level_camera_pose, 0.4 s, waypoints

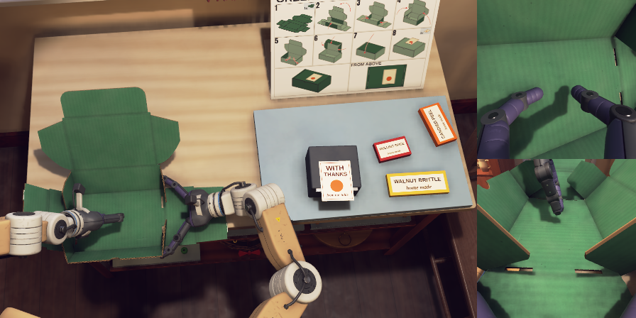R -195 1377 398, -95 31 -8, -8 0 100, 126, tips 0 -101 126, 0 101 129. L -306 1364 390, 35 87 35, 93 -35 -6, 33, tips 0 26 146, 0 -24 146. Base. Camera 1389, 1 93 37, 100 -1 0
R451844350405531492492500600126t500500500i500500500 L424841348535587535593465494033t500500500i500500500 B500500500

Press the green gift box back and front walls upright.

R452842349405531492492500600117t500526515i500456520 L423843348535587534593465495069t500499500i500464502
